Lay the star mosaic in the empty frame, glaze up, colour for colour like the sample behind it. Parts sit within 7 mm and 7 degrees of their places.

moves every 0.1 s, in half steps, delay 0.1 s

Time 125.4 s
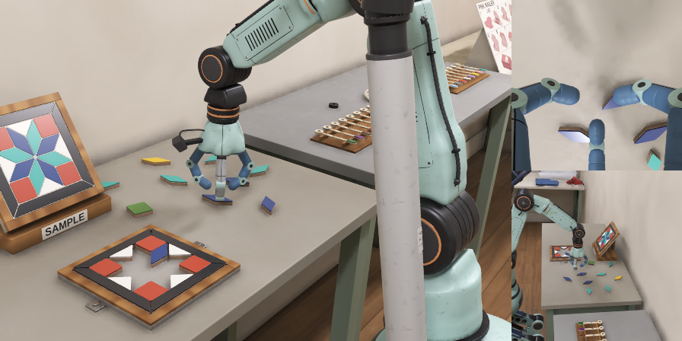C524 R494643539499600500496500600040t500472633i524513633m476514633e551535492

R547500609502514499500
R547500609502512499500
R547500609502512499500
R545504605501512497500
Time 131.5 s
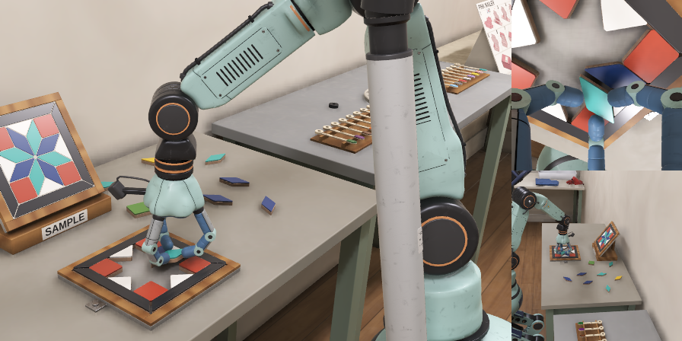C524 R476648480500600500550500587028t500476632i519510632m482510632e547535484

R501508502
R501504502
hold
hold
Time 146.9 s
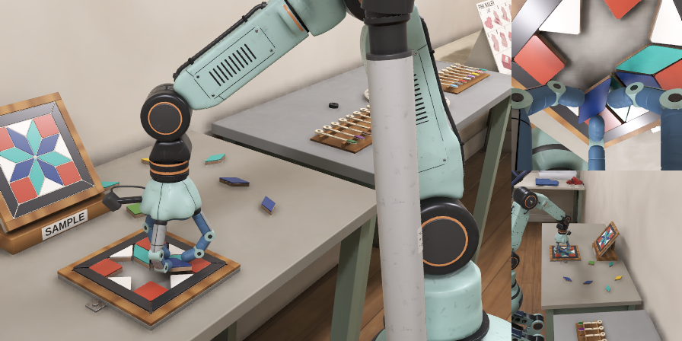C524 R476648474504600494527505596027t500477633i518510633m481511632e545535484

R502504499
R502502499
hold
hold
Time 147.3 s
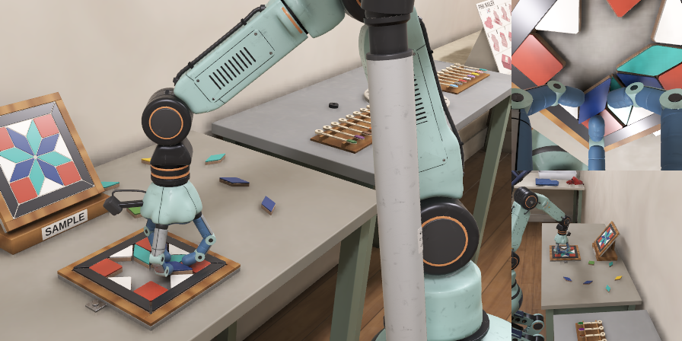C524 R477649474504600494527505596027t500477633i518510633m481511632e545535484

Ri500498499m501498499
Rt500501500i500499500m500499500
Rt500499500i501501500m499501500
Rt500496500i503502500m497502500
Rt500494500i505503500m495503500
Rt500496500i505503500
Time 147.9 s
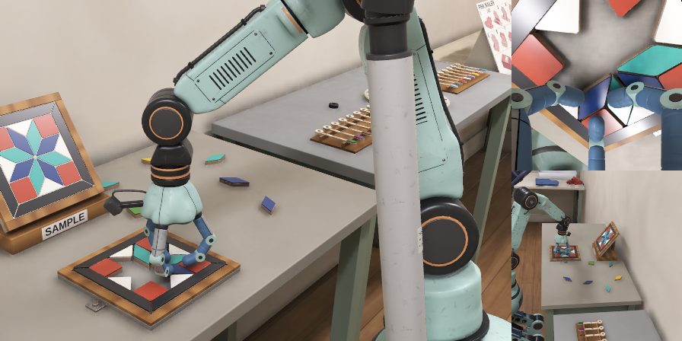C524 R477649474504600494527505596031t500475633i519511633m480512632e545535484

Ri504502500
hold
hold
hold
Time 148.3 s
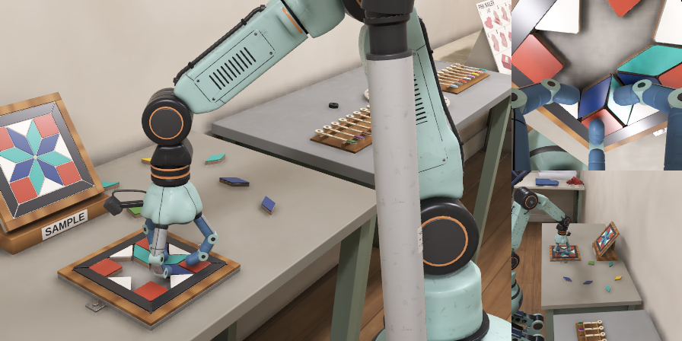C524 R477649474504600494527505596039t500472633i524514633m477514633e545535484

R500498500
R500492500
R501484502503502501500
R503478514
R509476531501500502500
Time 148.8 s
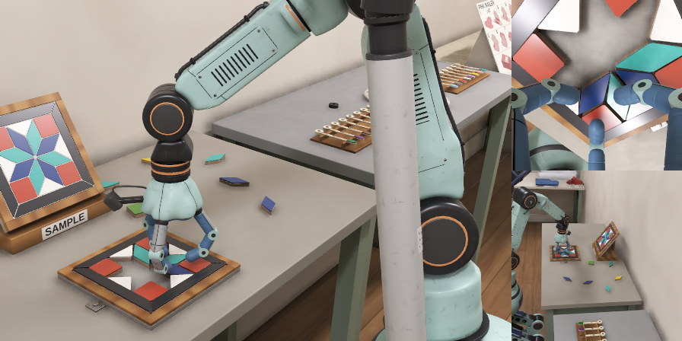C524 R477645475503600495528504596039t500472633i524514633m477514633e547535484

R516484560
R521494586503500501500
R524500604
R525500614503500501500
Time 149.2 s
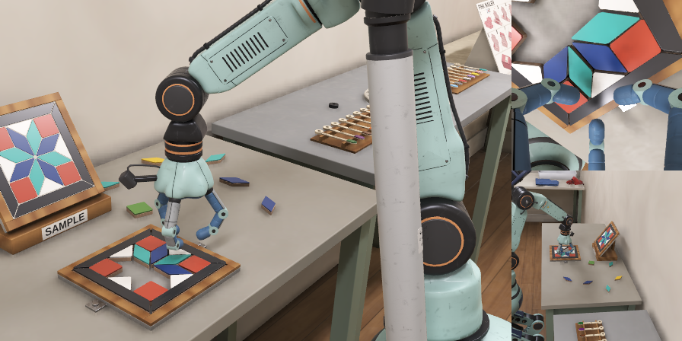C524 R481644492502600495527504596039t500472633i524514633m476514633e552534486

R527500618504500500500
R526500616
R526500616504500500500
R529500617
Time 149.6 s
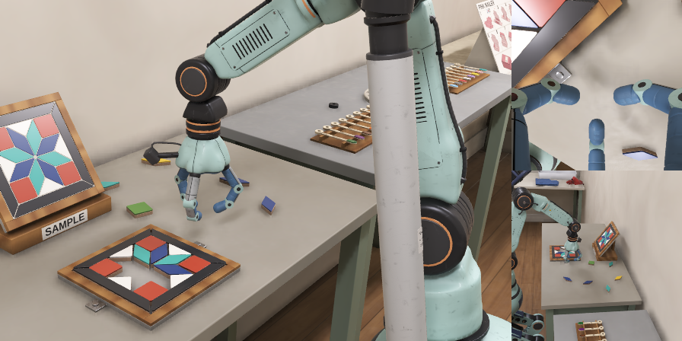C524 R486643518502600496528503596039t500472633i524514633m476514633e552534488

R529500617
R526500616504498500500
R527500620
R529500617504500500500
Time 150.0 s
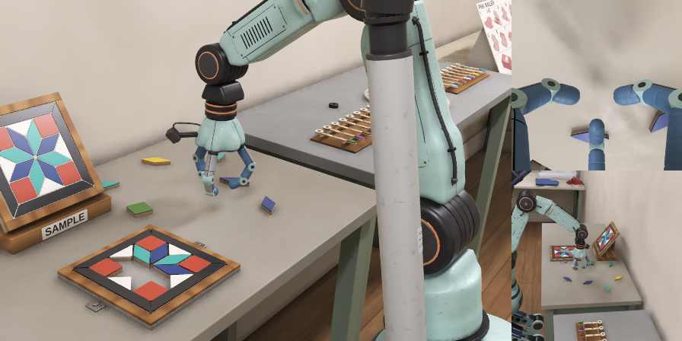C524 R492643543501600498527502596039t500472633i524514633m476514633e548537495

R525504608
R524510598504500500500
R516524571
R508536544503500501500
